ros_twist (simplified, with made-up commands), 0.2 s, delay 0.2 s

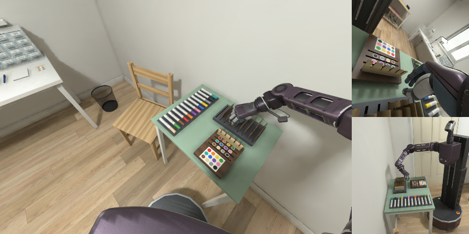R 523 -147 99, 9 14 -99, -41 91 9, 10, tips 13 27 105, 20 50 106, 5 51 105, -8 34 56, -18 33 50. Base. Camera 124 19 573, 59 18 -79, 28 -96 0

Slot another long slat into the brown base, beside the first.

twist: {linear: {x: 0.118, y: -0.037, z: 0.010}, angular: {x: 0.05, y: 0.02, z: -1.16}}
gripper: {position: 0.010}
thumb: {thumb_x: 0.000, thumb_y: 0.000, thumb_z: 0.000}
index: {index_x: 0.000, index_y: 0.000, index_z: 0.000}
middle: {middle_x: 0.000, middle_y: 0.000, middle_z: 0.000}
ring: {ring_x: 0.000, ring_y: 0.000, ring_z: 0.000}
little: {little_x: 0.000, little_y: 0.000, little_z: 0.000}
cmd_vel: {linear: {x: 0.000, y: 0.000}, angular: {z: 0.00}}
